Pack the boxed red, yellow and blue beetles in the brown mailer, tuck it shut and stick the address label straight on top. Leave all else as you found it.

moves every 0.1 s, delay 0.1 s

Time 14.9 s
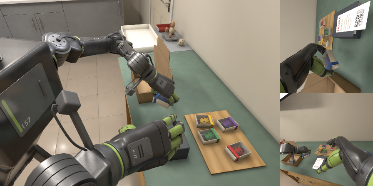C540 R503579314506561579597478510096t515488623i521606624m504606625r487607622l472604602e435602228 L520635407508588547410486541069t516495624i523411625m506411625r490457556l478458551e464598464

L475504546501484498500
L477505547502485497500
L479505548502485497500
L481505549501485498500
L484505549501486498500
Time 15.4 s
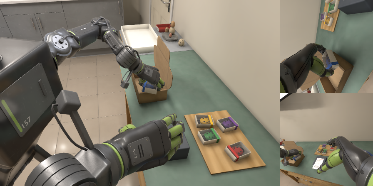C540 R503579314506561579597478510096t515488623i521606624m504606625r487607622l472604602e435602228 L508638433499586550401490514069t516495624i523411625m506411625r490457556l478458551e444582476

L487504550501487497500
L489504551501487497500
L492503551501488497500
L496502551502489497500e480478500
L498501549502490497500e484485499
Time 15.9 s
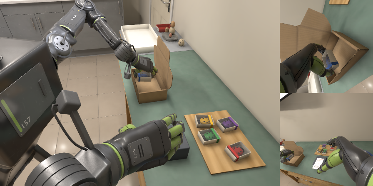C540 R503579314506561579597478510096t515488623i521606624m504606625r487607622l472604602e435602228 L502641460492586551401496491069t516495624i523411625m506411625r490457556l478458551e429564478

L500500545502491497500e488488499
L500499535501493497500e491492499
L500498525501495498500
L500498513
L500498505
